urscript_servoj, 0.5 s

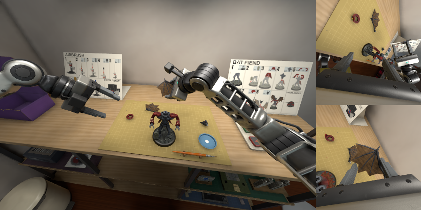R joints 55 28 -48 112 35 -79 -18, 546 -57 194, 72 33 -61, 70 -33 63, 66. L joints 79 74 -73 118 112 -58 -122, 419 181 197, 23 -66 -71, 24 -67 70, 85. Torso joints 391. Base. Head 0 40. Camera 125 0 453, 76 0 -64, 0 -100 0
servoj([0.9595, 0.4881, -0.8355, 1.9589, 0.6090, -1.3755, -0.3208]) # right
rq_move(102) # right
servoj([1.3807, 1.2865, -1.2772, 2.0601, 1.9617, -1.0071, -2.1251]) # left
rq_move(59) # left
set_torso([0.391])
set_base([0.000, 0.000, 0.0000])
set_head([0.0009, 0.7008])

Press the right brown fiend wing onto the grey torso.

servoj([0.7894, 0.2651, -0.9617, 2.1442, -0.0970, -1.5625, 0.2371]) # right
rq_move(125) # right
servoj([1.3813, 1.2862, -1.2774, 2.0607, 1.9607, -1.0070, -2.1240]) # left
